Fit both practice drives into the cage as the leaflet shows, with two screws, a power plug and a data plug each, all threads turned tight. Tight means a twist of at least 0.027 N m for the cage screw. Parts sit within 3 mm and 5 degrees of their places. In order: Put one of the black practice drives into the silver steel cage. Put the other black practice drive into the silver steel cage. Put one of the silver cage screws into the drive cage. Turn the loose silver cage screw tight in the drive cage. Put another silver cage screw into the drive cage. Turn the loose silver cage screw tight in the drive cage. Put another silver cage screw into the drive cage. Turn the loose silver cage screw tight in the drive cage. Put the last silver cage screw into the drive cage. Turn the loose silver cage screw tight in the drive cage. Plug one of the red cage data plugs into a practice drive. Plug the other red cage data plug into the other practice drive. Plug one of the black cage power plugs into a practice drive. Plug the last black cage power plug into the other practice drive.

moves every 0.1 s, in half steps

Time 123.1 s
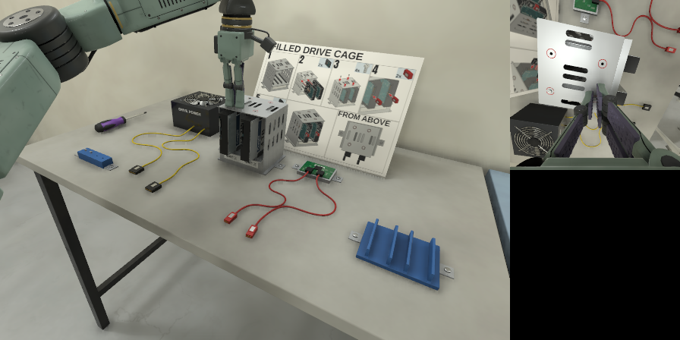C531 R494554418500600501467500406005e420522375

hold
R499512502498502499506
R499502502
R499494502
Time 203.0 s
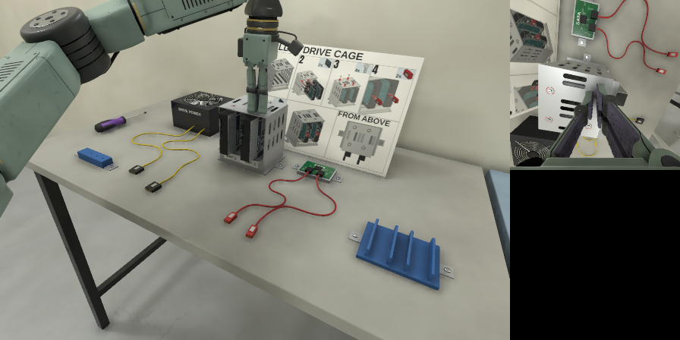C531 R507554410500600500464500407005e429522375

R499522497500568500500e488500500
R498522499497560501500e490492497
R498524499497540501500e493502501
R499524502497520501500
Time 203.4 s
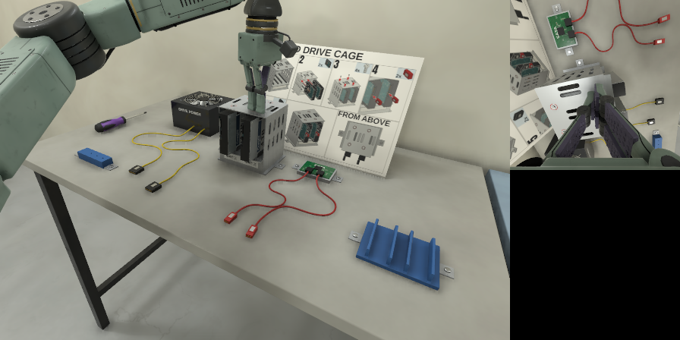C531 R507553409500600501431501427000e428521375

R499524502497508501500
hold
hold
R501514503497500501506
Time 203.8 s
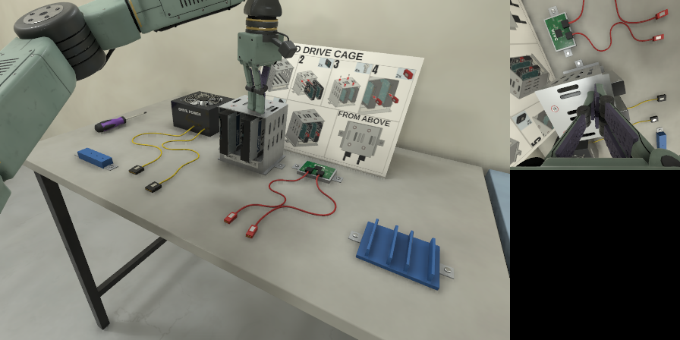C531 R507553409500600501429501429000e428521375

R501504503
R499498502
R498492499
R498492499
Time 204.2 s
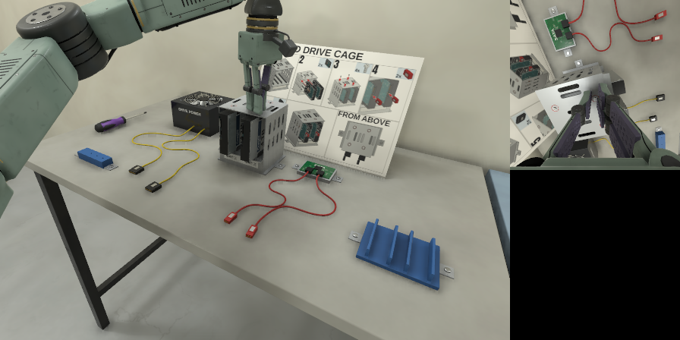C531 R507553410500600500429500429012e429520375

hold
hold
hold
hold
R495484477500470500518
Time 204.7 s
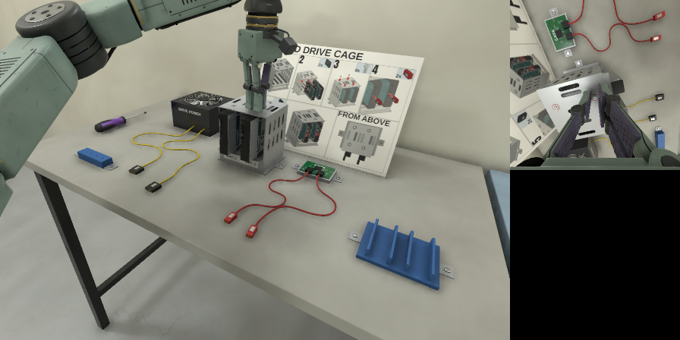C531 R507552410500600500429500429012e429520375

R488470448500438500500
R479472413500418500500
R475492392500412500500
R474514390498410499500
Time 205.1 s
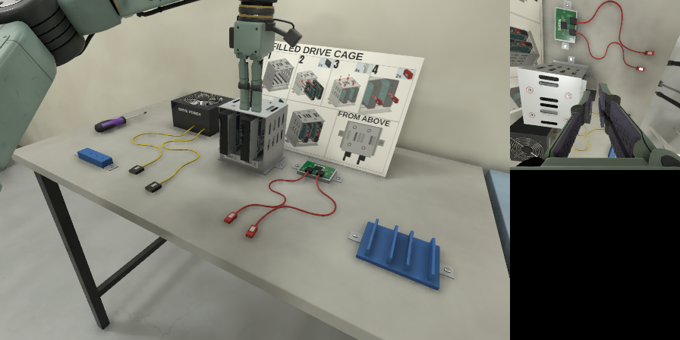C531 R503548394500600501473501404012e420514371

R476530391498406499500
R480548404497408501500e456500492
R485568412497406501500e468528508
R489588421498406499500e475536512
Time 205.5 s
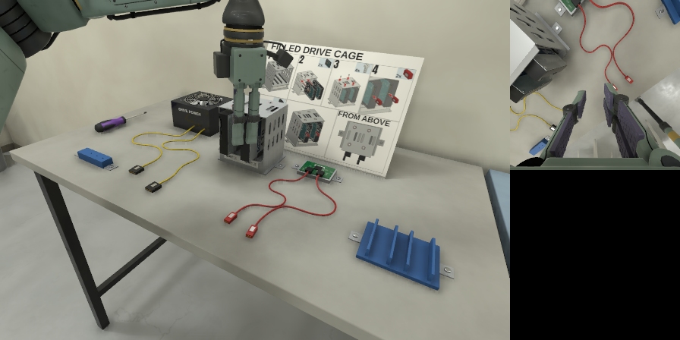C531 R499557374500600501539501408030e410513369

R492596432498412499500e482538513
R493592446498428499500e491544516
R496580461498448499500e497538514
R497560480498472499500e498524508
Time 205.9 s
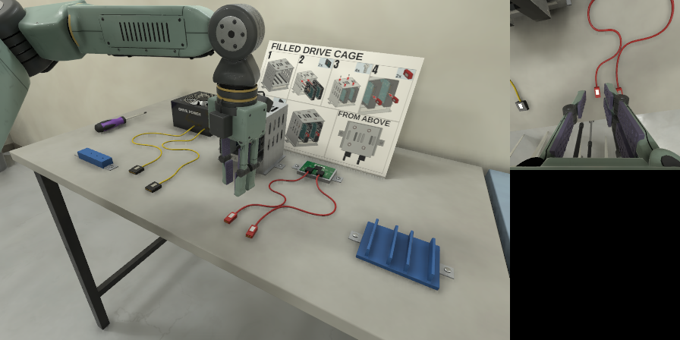C531 R497576362500600501579501439030e408521372

R499540493
R500520500
R500508500
hold
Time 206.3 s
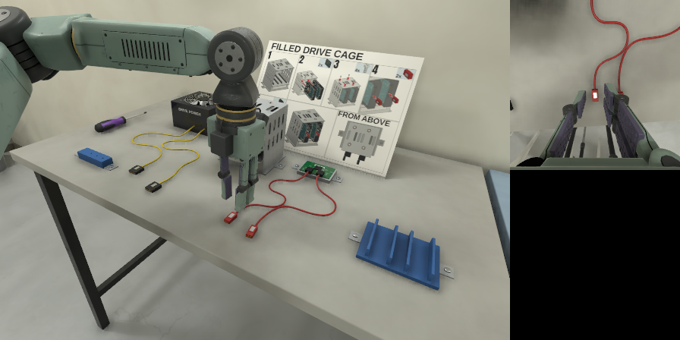C531 R497581361500600500582500443030e408523373

hold
hold
R501510503499496502494
R500524504499492502500
R501534503500492500500
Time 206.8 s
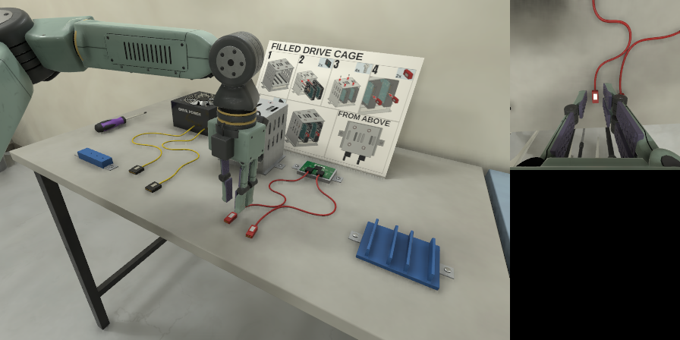C531 R497583362499600500584500445024e408523373

R501538503500494500500
R502532501
R500522500
R500510500
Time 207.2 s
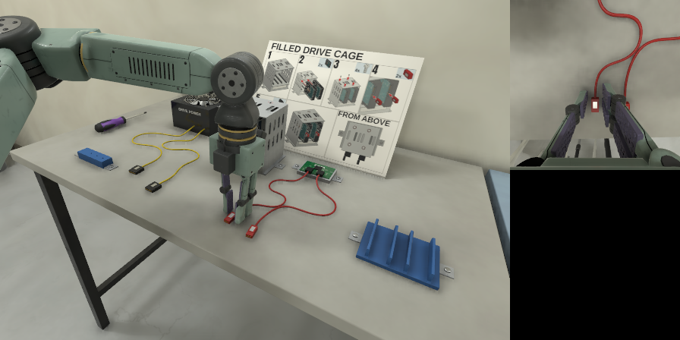C531 R498590362499600500585501447024e408526374

hold
hold
R500502500500500500484
hold
hold
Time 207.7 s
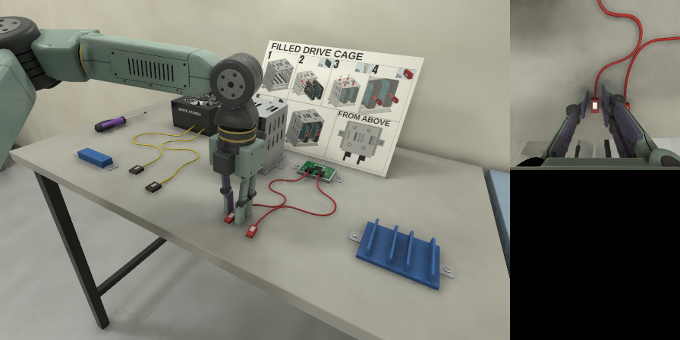C531 R498590362500600500585500447020e408526374

hold
hold
hold
R500498500
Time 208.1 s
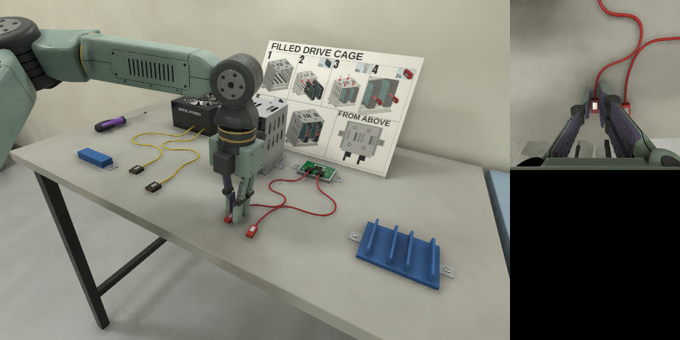C531 R498590362500600500585500447012e408526374

R500490500
R500484500
R500482500
R500486500
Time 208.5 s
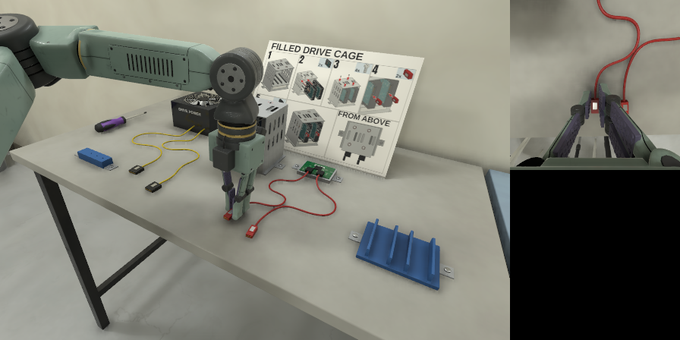C531 R497588362500600500585500447012e408525373

hold
hold
hold
R500498500493492501500
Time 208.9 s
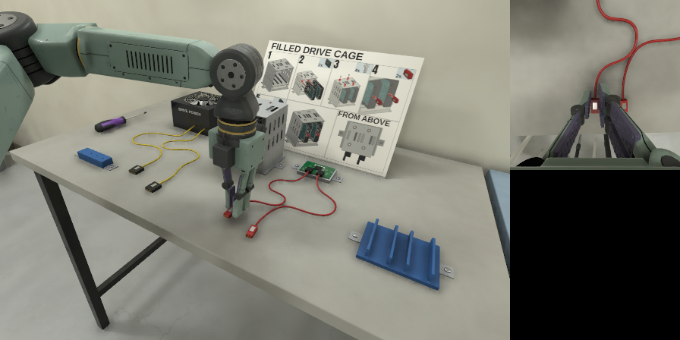C531 R497587362500600500585500447012e408524373

R500492500486484501500
R498484499476470503500
R499478497466458504500
R500472496457446504500
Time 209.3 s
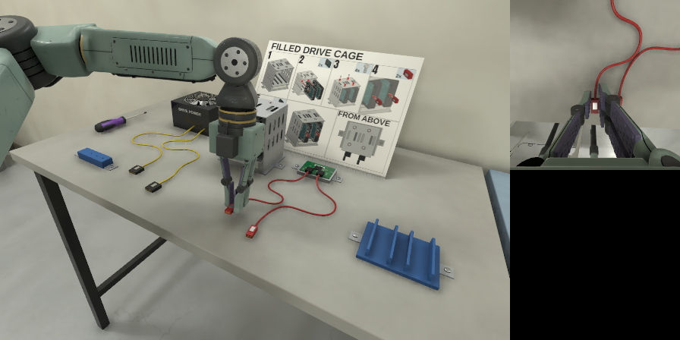C531 R497584362500599484594495465012e407526374

R499470497452442504500
R498470499451440505500
R496472500450440504500
R492474502450440504500
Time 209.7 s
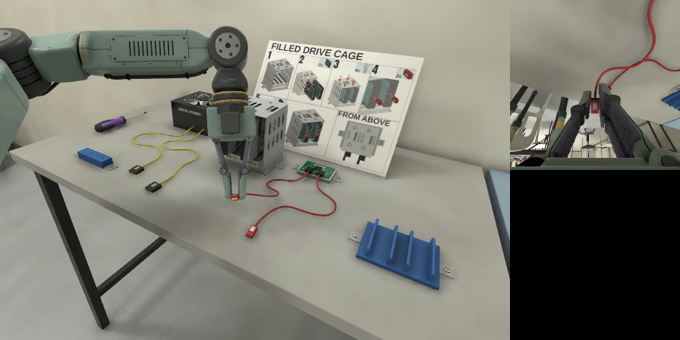C531 R497578361510588453599494510012e402531373

R488474505450440504500
R484476507450440504500
R482478508451440505500
R480480512448440508500
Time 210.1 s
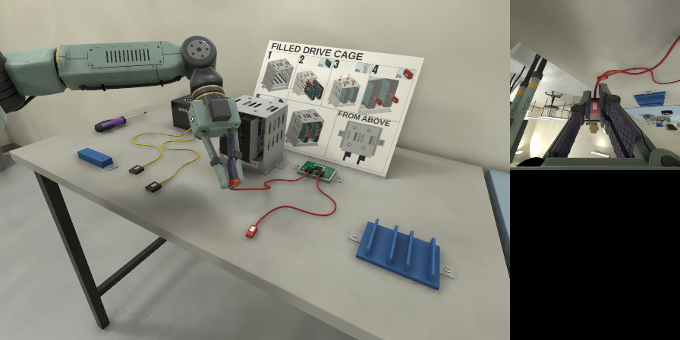C531 R494573362533568434585508551012e390537370

R483482514448444508500
R485486519449446511500e446530470
R486486522447450514500e450526470
R487490525443454517500e464526478
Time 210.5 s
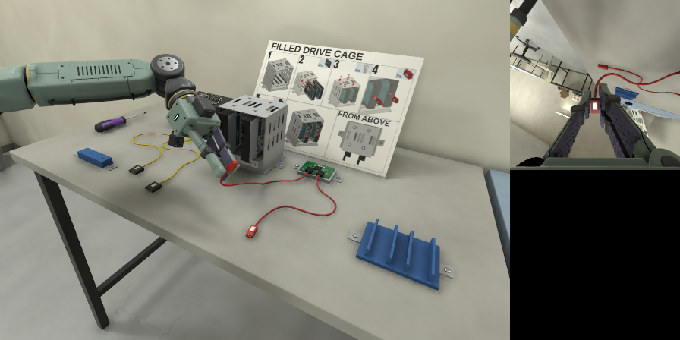C531 R491569366556545430559538572012e378543363

R490492531440458517500e471522482
R491498536437462520500
R492500539436464522500
R494500540436468522500
